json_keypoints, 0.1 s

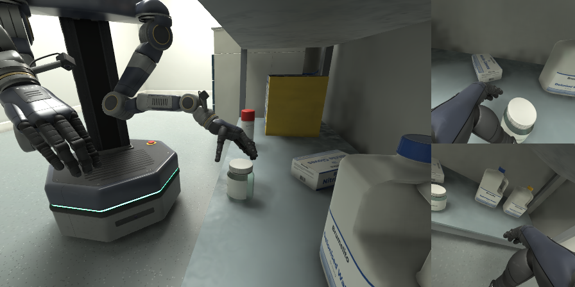R 503 -114 220, 5 12 -99, 91 40 9, 96, tips 15 -12 123, 21 106 124, 4 106 125, -13 107 122, -28 104 102. L 488 278 114, 63 -26 -73, -38 -92 0, 96, tips 15 12 123, 21 -106 124, 4 -106 125, -13 -107 122, -28 -104 102. Camera 927 -91 374, -78 52 -36, 56 83 -1
{"right": {"points": [497.5, -128.7, 339.3, 450.4, -137.3, 214.9, 556.2, -91.0, 225.8], "thumb": [15.0, -12.0, 123.1], "index": [21.1, 105.6, 124.2], "middle": [4.0, 106.3, 125.3], "ring": [-12.5, 106.7, 121.6], "little": [-28.1, 104.4, 102.2]}, "left": {"points": [412.6, 309.9, 201.2, 466.0, 225.0, 113.5, 510.6, 332.0, 113.6], "thumb": [15.0, 12.0, 123.1], "index": [21.1, -105.7, 124.2], "middle": [4.0, -106.2, 125.3], "ring": [-12.5, -106.9, 121.5], "little": [-28.1, -104.4, 102.2]}}

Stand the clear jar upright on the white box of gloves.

{"right": {"points": [497.5, -128.8, 339.2, 450.5, -137.4, 214.8, 556.3, -91.1, 225.7]}, "left": {"points": [433.7, 300.7, 177.1, 487.4, 215.9, 89.4, 531.9, 323.0, 89.7]}}
